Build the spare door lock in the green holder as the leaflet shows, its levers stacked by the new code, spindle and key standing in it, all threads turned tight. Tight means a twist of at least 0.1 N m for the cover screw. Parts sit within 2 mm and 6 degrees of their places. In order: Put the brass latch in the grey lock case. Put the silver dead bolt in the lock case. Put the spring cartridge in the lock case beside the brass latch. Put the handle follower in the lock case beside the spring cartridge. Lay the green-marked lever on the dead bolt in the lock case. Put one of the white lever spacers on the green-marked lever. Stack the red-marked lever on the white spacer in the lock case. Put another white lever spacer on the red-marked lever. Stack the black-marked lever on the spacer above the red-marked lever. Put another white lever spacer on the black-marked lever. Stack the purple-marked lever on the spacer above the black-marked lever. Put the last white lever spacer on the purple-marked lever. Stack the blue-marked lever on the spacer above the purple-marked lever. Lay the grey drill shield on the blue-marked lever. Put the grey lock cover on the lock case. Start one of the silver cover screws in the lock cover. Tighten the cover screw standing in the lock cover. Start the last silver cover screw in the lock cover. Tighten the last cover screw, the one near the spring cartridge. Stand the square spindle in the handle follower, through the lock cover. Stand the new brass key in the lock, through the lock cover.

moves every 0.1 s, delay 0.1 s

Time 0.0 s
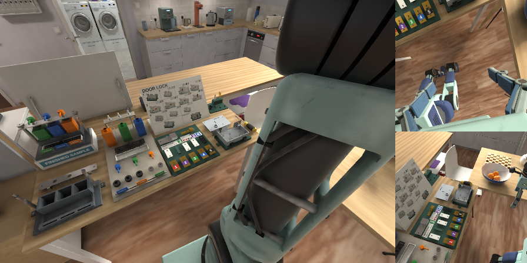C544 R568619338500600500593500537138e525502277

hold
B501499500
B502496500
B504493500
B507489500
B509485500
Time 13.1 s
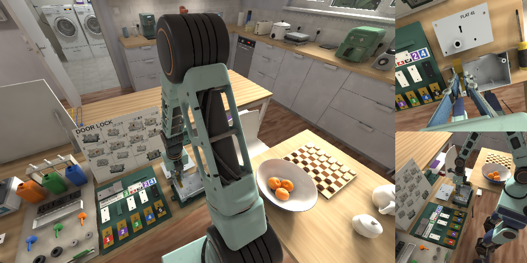C544 R479668349499600500589501546013e498519317

R501504500500499499500
hold
hold
R501501501
R502503501501500499500
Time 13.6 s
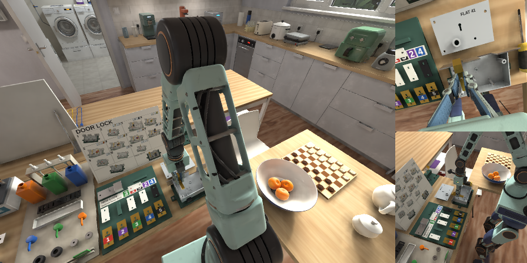C544 R479670349500600500588500548013e497520318

R502507500
R501510499
R500513500
R500514501
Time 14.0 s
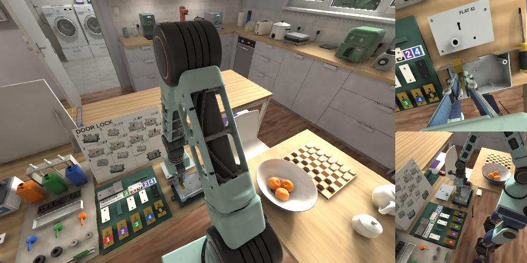C544 R480673349501600500588499548013e495522320

R500514500
R500513500
R500509499
R500505500
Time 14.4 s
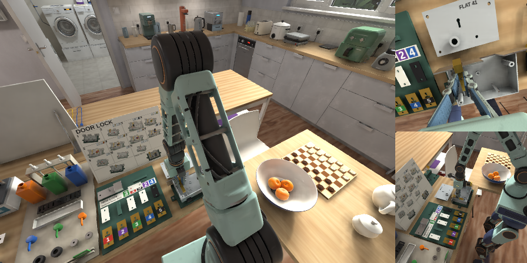C544 R480679349501600500588499548013e493527324

R500502500
hold
hold
R500500500500500500510
R500500500500500500504
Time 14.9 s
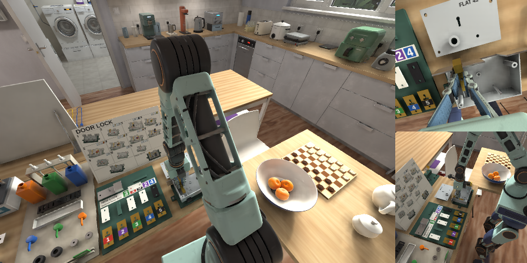C544 R480681349501600500588499548013e492528325

hold
R500501499
R500497499
R500489499
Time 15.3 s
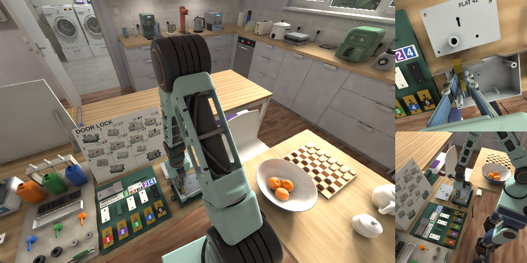C544 R480681349501600501588499548017e492528325

R498478500500500500529
R496469501
R485471501
R467484499
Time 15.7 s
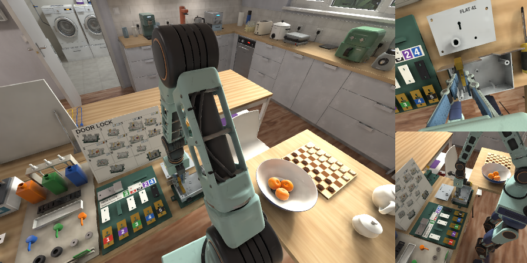C544 R479672349501600501588499548024e495522319

R453494499
R447499499
R447500499
R448501498499500501500
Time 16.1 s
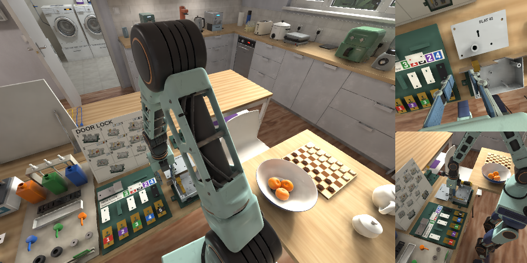C544 R462667349501600500588499548047e488522314

R449500499
R449500499
R448500499
R449501499
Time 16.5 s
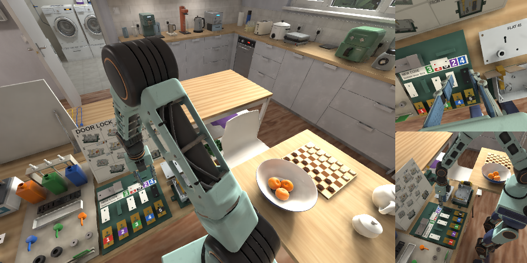C544 R439667349501600499588499548047e476527313

R450501499
R451500499
R455501499
R461502499
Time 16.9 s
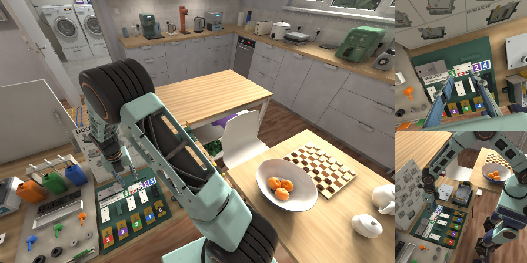C544 R417667348501600499588499548047e465536312

R470506499
R481511500
R490513500
R496511500
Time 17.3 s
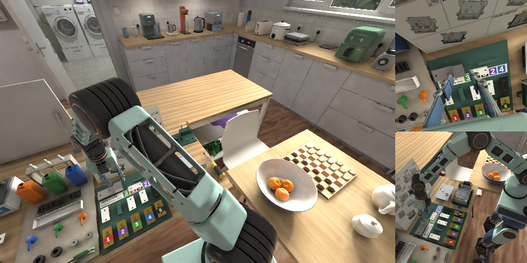C544 R403670348501600500588499548047e458544312

R499507500
hold
R500500500500500501500
hold
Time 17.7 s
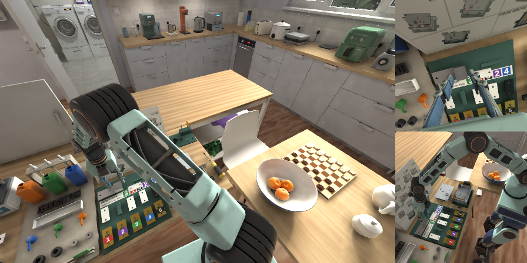C544 R402673348501600500588500548047e457546312

hold
R500505500500500500496
R500511501
R500515501
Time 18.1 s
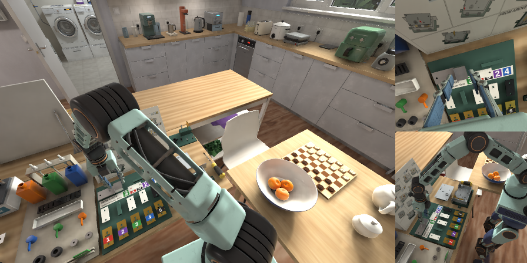C544 R402674348500600500588500548046e457546313

R500515500
R500510500
R500506500
hold
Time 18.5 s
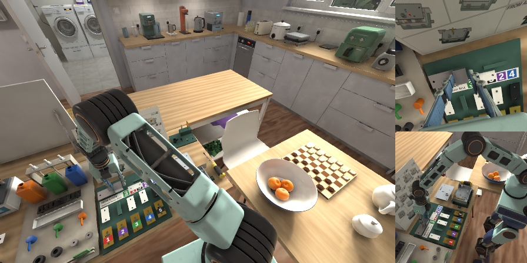C544 R402680348500600500588500548043e455550314

R500501500
R500500500500500500460
R500500500500500500460
R499500500500500500460
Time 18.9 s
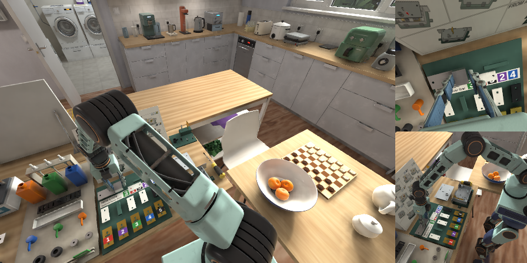C544 R402681348500600500588500548040e455550314

hold
hold
hold
hold
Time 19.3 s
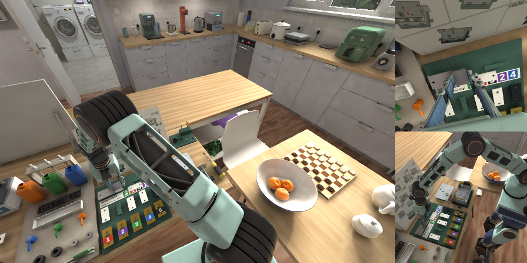C544 R402681348500600500588500548036e455550314

hold
R500492500
R501482501
R505469501500498500500
R512462502500494500500
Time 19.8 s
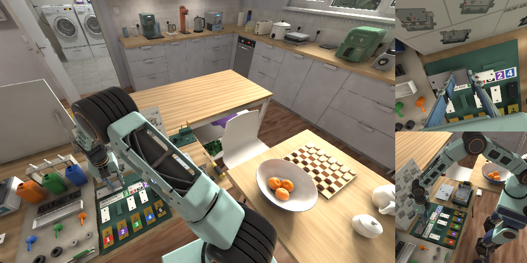C544 R403676348500600500587500548036e456548313

R526468505500487501500
R540481508500480500500
R548493510500477500500
R550497510500476500500
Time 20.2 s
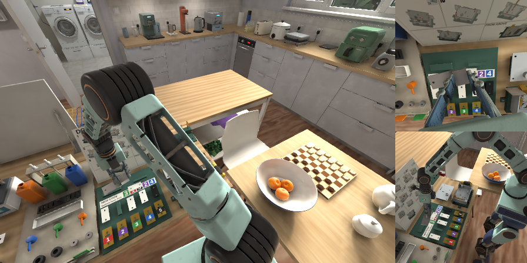C544 R416665351500600500574500567036e466536313

R550499510499476500500
R551499511499475500500
R550499510500476500500
R551498510500476500500
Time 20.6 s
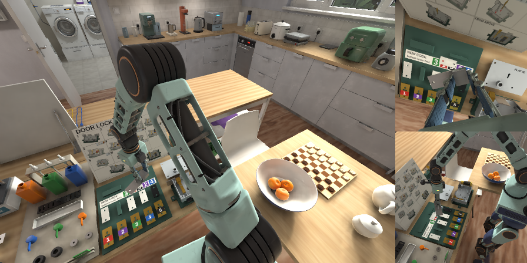C544 R438665355499600500545500589036e480529319

R550498509500476500500
R550499510500476500500
R550499510500475499500
R550499510500475499500
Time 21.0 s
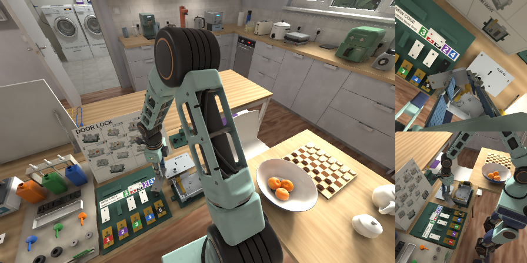C544 R460665359499600500510500600036e495525323

R550499510500476500500
R550498510500477500500
R545498509499479500500
R540499508499480500500
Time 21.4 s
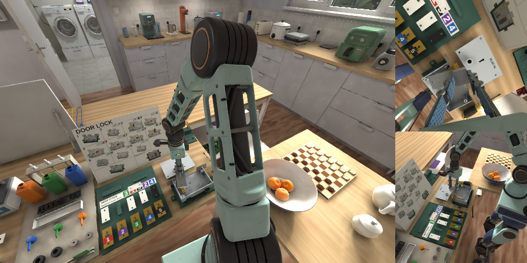C544 R481665363500600500474500597036e511522325

R532500507500484500500
R525501505500488500500
R515503503500493499500
R506504501500497499500
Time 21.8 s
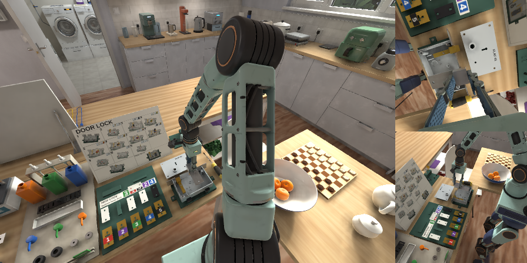C544 R494665366500600499454500589036e522523327

R501503500
hold
R501499500500500500500
hold
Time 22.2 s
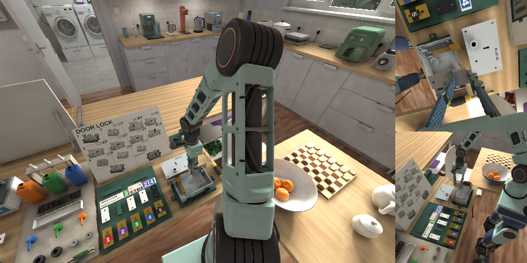C544 R495667366500600500452501588036e522523327

hold
R500500500500500499500
R500502500500499498500
R500507500
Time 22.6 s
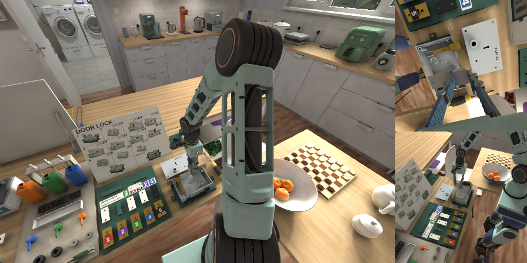C544 R495667366501600500452501588036e522523328

R500512499
R500516499
R501517499
R500516500
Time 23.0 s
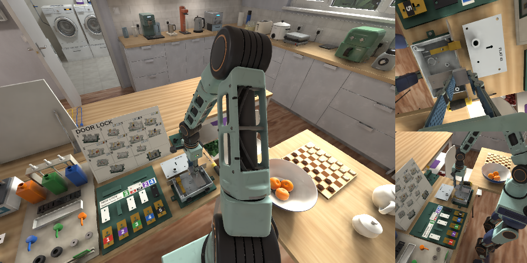C544 R496673366502600500452501588036e520526331

R500514500
R500512500
R500507500
hold
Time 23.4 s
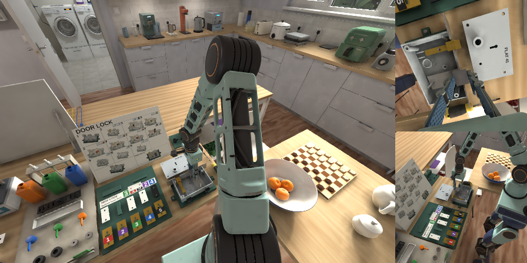C544 R496679366502600500452501587036e518531335

hold
R500500500500500500510
R500500500500500500505
hold
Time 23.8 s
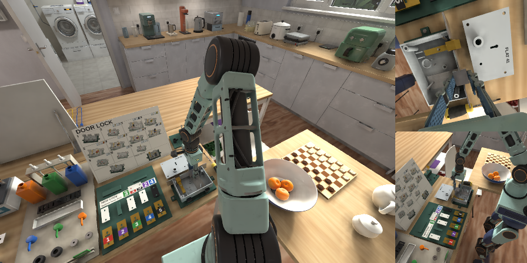C544 R496680366502600500452501588040e517531335

hold
R500499500
R500492500
R500484501500501500481
R499475506500505500500
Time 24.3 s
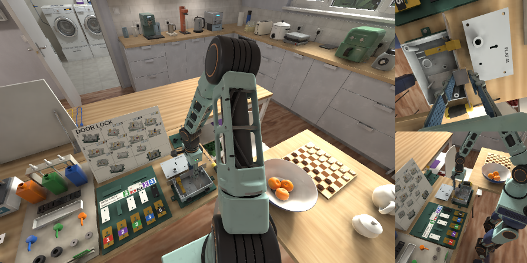C544 R496678366502600500452501588041e518530334

R496471514500511500500
R492481528500521500500
R488494540500530500500
R485501547500535500500
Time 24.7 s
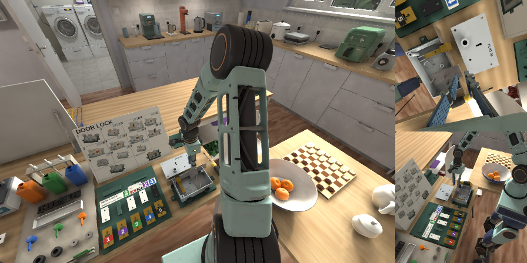C544 R494668373502600500468500595022e519526331

R486501547500536500500
R487500545500535500500
R486500546501535500500
R486501546501535500500
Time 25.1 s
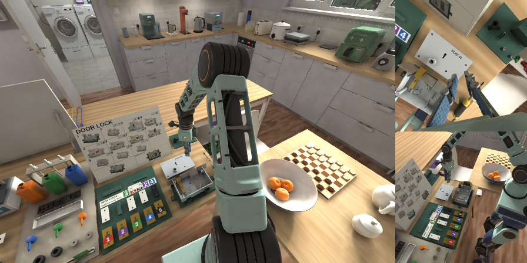C544 R488668393502600499521501598022e513535339

R486501547501536501500
R486501547501535501500
R487501546501534500500
R488502541501531500500
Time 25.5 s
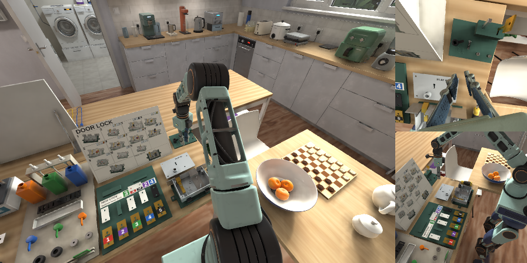C544 R482668413500600498567501574022e505548346

R490505535502526500500
R494511525502518500500
R496516515501511500500
R499514507501505500500
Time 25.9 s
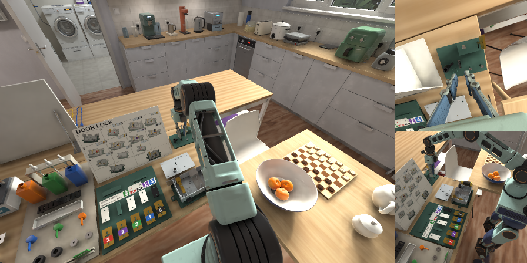C544 R477670427500600499590500543022e499564351

R499509502
hold
R500501500
hold
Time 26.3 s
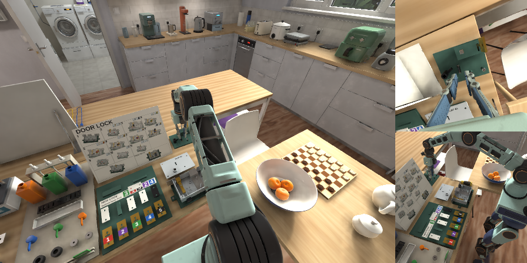C544 R477675429500600500592500539022e499569353

hold
R498506500500500500496
R497513499
R498518499
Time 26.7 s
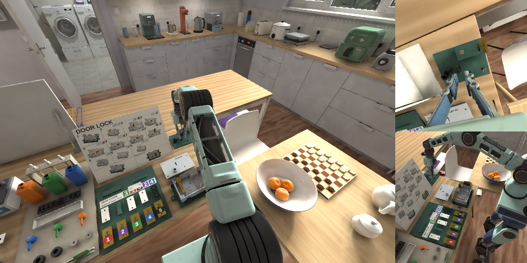C544 R476677429500600500592500539018e498569353

R500517500
R500513500
R500508501
R500504500
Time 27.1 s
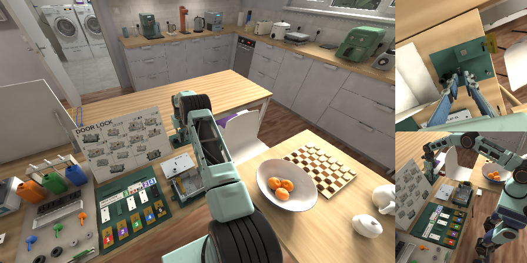C544 R476683429500600500592500539018e498574354

hold
hold
hold
R500500500500500500482
hold
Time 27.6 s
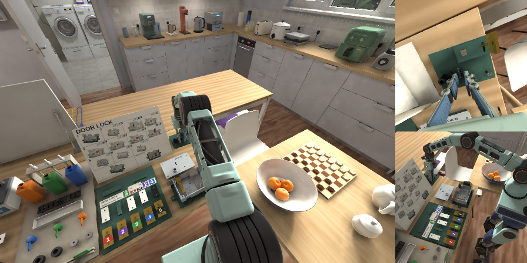C544 R476684429500600500592500539018e498574354

hold
hold
hold
hold
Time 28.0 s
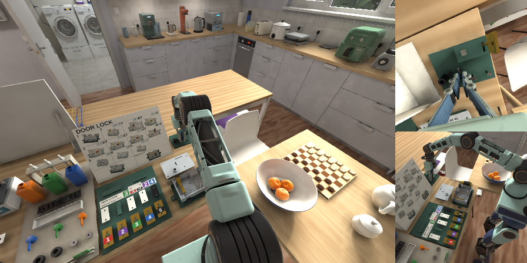C544 R476684429500600500592500539008e498574354

hold
hold
R500493500
R500483500
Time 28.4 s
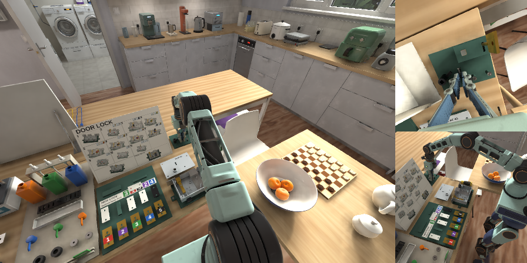C544 R476683429500600500592500539008e498574354

R500471498500502500500
R501465494499506500500
R502468482499517500500
R503477469499530500500
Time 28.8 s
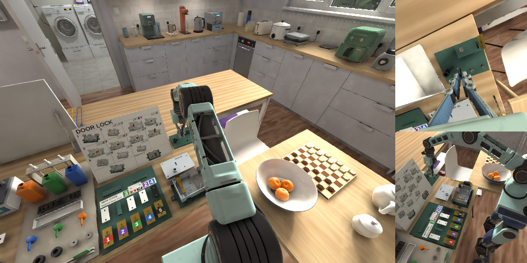C544 R476671427500600500595500532008e498565352

R504487458500540499500
R505496453499544499500
R506500452499546499500
R507500452498547499500
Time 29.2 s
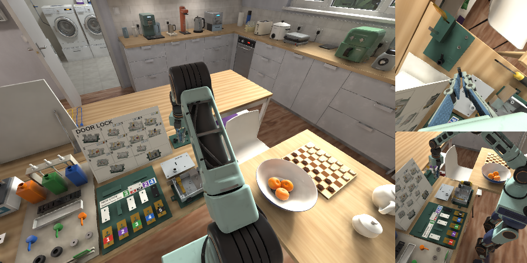C544 R478666408500600501596500472008e495546342

R506500452498547500500
R506501452499547500500
R506500450499547499500
R506499451499546499500
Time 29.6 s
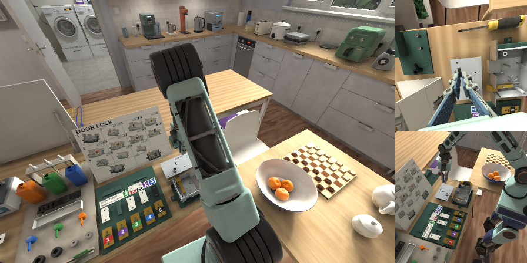C544 R481666387499600501554501416008e490533330

R506500451499547499500
R506500451499548499500
R506500452499547499500
R506500453499546499500
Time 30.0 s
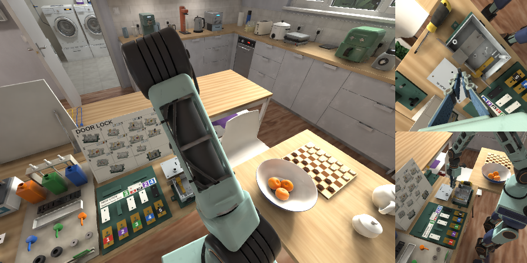C544 R483666366500600501487501401008e484525317

R506500455499544499500
R505499461499539500500
R504500466499533500500
R504502471499528499500
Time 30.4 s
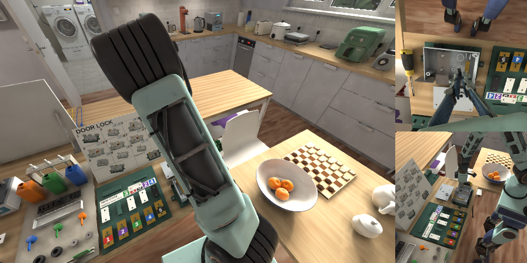C544 R485666348499600500430500428008e481520306

R503506479500521499500
R502511485500515500500
R501511492499508500500
R500508497499503500500
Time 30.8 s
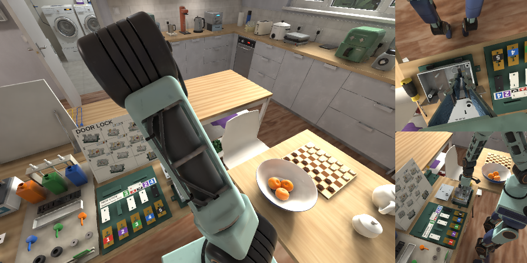C544 R486670339500600500413500451008e479519303

R499504499
hold
hold
hold
R498501500501500500500
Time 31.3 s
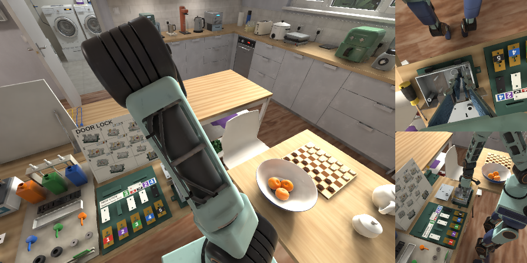C544 R486671339500600500412500452008e479521305

R497504500
R497508500
R499512501
R500514500500500501500
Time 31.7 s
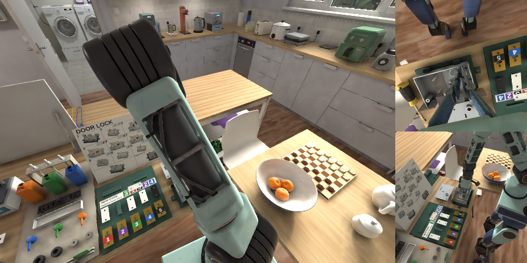C544 R485673339500600501412501452008e478522306

R500514500
R500510500
R500506500
R500503500
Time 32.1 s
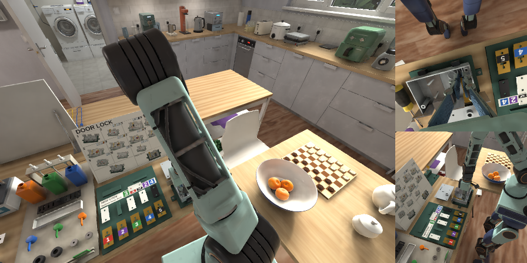C544 R485679339500600501412500452008e480525313

hold
hold
R500500500500500500510
R500500500500500500506
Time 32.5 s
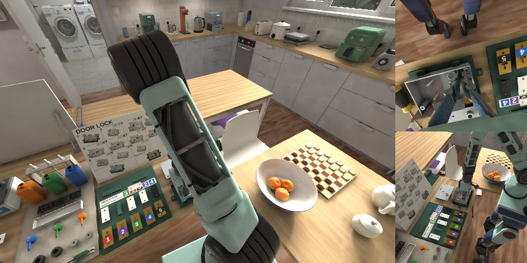C544 R485679339500600501412500452008e480526314

hold
hold
R500499500
R500492500
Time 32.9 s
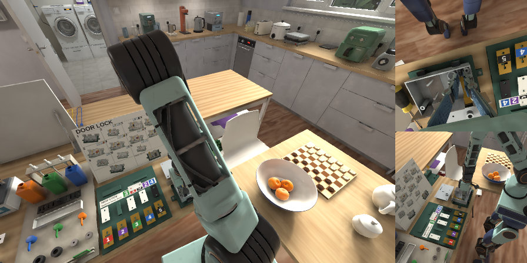C544 R485679339500600501412500452014e480526314

R500483501500500500518
R499474505500497500500
R497471513500491500500
R493481528501481500500
